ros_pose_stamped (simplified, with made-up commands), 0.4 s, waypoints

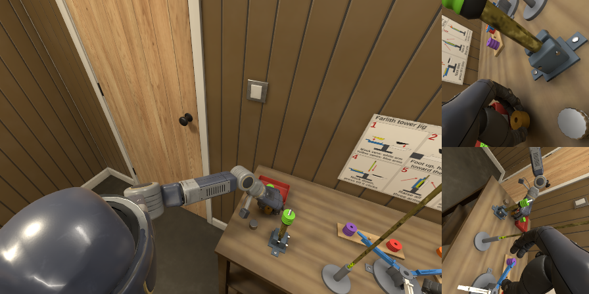R 420 -237 244, 39 -3 -92, 9 100 0, 44, tips 15 17 124, 23 76 125, 6 76 125, -10 40 66, -22 39 60. L 565 162 21, 28 11 -95, -36 93 0, 23, tips 15 -26 124, 24 -63 125, 7 -65 125, -9 -40 63, -21 -39 57. Base. Camera 102 51 691, 62 47 -63, 60 -80 0
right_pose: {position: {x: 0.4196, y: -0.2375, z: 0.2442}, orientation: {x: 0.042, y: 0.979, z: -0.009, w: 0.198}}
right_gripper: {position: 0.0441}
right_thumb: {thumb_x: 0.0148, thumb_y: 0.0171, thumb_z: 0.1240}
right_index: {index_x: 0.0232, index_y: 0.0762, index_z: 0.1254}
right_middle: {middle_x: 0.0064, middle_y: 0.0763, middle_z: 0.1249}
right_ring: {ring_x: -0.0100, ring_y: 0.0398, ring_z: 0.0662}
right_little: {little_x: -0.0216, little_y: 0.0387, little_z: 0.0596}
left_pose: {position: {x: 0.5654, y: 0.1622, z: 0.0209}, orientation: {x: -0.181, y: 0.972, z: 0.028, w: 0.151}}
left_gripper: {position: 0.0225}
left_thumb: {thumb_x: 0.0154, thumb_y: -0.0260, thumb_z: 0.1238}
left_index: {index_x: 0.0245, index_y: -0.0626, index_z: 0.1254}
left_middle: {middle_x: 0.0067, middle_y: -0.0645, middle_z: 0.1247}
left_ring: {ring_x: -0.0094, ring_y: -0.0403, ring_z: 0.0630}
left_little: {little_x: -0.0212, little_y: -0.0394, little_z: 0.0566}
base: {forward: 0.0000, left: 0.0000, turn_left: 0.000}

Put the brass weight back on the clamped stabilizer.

right_pose: {position: {x: 0.4189, y: -0.2382, z: 0.2448}, orientation: {x: 0.042, y: 0.979, z: -0.009, w: 0.198}}
right_gripper: {position: 0.0446}
right_thumb: {thumb_x: 0.0147, thumb_y: 0.0172, thumb_z: 0.1240}
right_index: {index_x: 0.0232, index_y: 0.0760, index_z: 0.1254}
right_ring: {ring_x: -0.0101, ring_y: 0.0398, ring_z: 0.0663}
right_little: {little_x: -0.0214, little_y: 0.0387, little_z: 0.0596}
left_pose: {position: {x: 0.5633, y: 0.1600, z: 0.0943}, orientation: {x: -0.181, y: 0.971, z: 0.025, w: 0.153}}
left_gripper: {position: 0.0080}
left_thumb: {thumb_x: 0.0171, thumb_y: -0.0434, thumb_z: 0.1189}
left_index: {index_x: 0.0225, index_y: -0.0510, index_z: 0.1218}
left_middle: {middle_x: 0.0056, middle_y: -0.0564, middle_z: 0.1217}
left_ring: {ring_x: -0.0096, ring_y: -0.0404, ring_z: 0.0590}
left_little: {little_x: -0.0209, little_y: -0.0402, little_z: 0.0532}
base: {forward: 0.0000, left: 0.0001, turn_left: 0.000}
